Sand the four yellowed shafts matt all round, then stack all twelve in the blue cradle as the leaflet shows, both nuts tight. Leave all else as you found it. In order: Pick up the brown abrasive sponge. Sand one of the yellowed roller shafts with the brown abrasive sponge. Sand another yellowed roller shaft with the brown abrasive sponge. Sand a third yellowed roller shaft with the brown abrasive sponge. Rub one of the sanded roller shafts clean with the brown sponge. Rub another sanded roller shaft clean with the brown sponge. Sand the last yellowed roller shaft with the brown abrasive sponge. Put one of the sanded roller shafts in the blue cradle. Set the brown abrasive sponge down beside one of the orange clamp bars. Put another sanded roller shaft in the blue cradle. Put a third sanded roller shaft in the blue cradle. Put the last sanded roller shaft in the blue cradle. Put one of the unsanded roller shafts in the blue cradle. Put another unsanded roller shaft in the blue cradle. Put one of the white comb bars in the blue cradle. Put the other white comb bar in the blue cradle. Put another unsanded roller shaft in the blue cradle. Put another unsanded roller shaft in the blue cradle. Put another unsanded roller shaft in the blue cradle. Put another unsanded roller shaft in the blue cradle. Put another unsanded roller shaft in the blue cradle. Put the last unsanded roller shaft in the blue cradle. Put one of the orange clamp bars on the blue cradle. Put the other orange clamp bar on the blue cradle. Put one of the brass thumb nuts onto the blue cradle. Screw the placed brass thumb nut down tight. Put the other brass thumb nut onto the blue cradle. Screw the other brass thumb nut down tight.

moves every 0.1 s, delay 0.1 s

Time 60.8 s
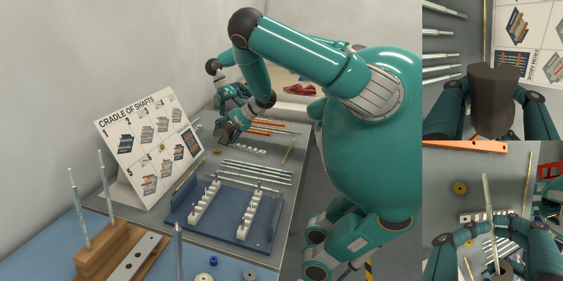C526 R529611525544587478580451465003t500489629i512507630m488509631e569533562 L506614483436573525432431527013t500517646i512486647m488487647e520517424

R500500500500500502500 L486501463500500498500e491509446
R500499500 L489499471499500498500e495509452
R501501500500500501500 L494501483e497510471
L497499495e500504492
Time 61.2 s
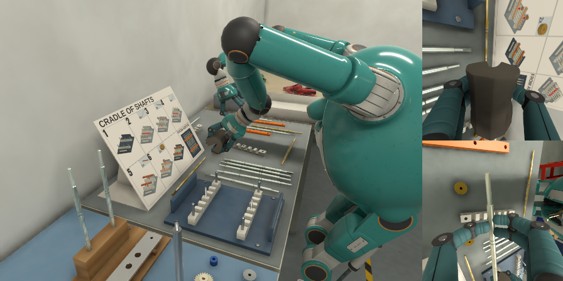C526 R529610525542588479581453465003t500488629i512508630m488508630e570532563 L501614470438575525431433528013t500517646i512486647m488487647e518520404

hold
hold
hold
hold
R500499500502500505500 L500496502498500495500
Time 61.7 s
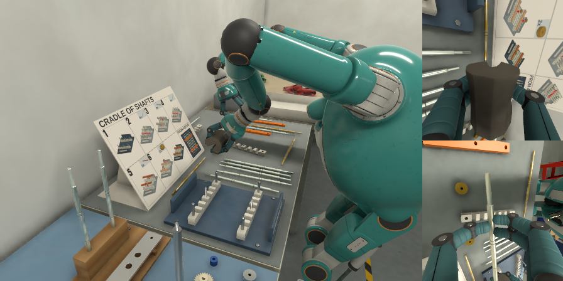C526 R529611525542588479581453465003t500488629i512508630m488508630e570532563 L501615470438575524431433528013t500517646i512486647m488487647e517521405

R500499500504500511500 L501492504495500489500
R500498500507500518500 L502488506493499483500
R501499500509500522500e519471510 L502486507491499478500e510480500
R501498499509499524500e511481505 L502484509491500476500e504492498
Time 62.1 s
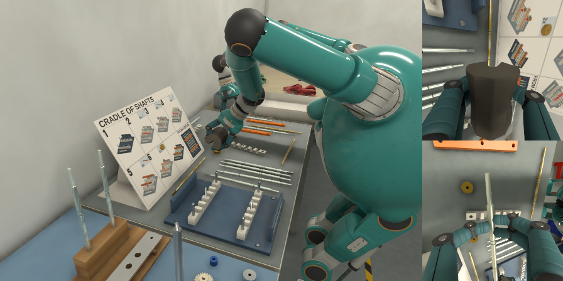C526 R529611525524596486588473462003t500488629i512508630m488508630e576523567 L502611472453587517420450532013t500517646i512486647m488487647e521512404

R500498499510499525500e518469503 L502484510490500474500e496508498
R500498499511499527500e515461492 L503485510489500473500e489522504
R502499499511499527500e511462484 L505485510489500471500e488525513
R502498498510499526500 L504483510490500473500
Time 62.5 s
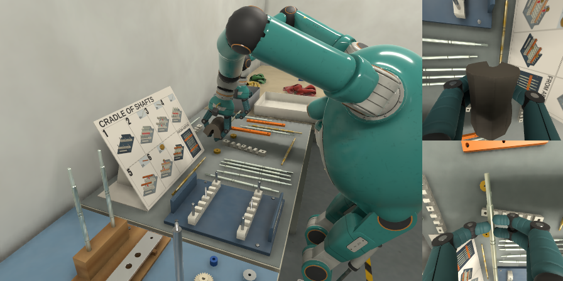C526 R528611526485599503591515462003t500488629i512508630m488508630e582508564 L504605476490599503407489536013t500517646i512486647m488487647e518519406

R503501499509499523500 L504486509491501475500
R502502499509500522500e496507502 L503487509491501477500
R500501499508500519500e494521512 L503490511492500481500
R499500499506500516500 L504494513493500485500
